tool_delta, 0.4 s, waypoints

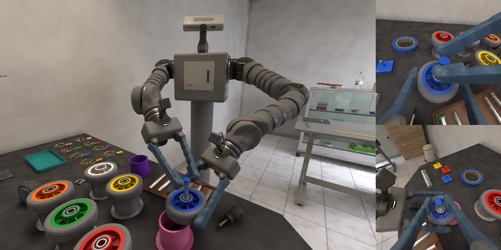R -4 232 341, 46 64 -61, -80 0 -60, 29. L -5 305 337, -66 57 -49, -60 0 80, 101. Camera 386, 0 29 96, 100 0 0

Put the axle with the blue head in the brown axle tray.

R502500498500500500471 L500500500500500500491
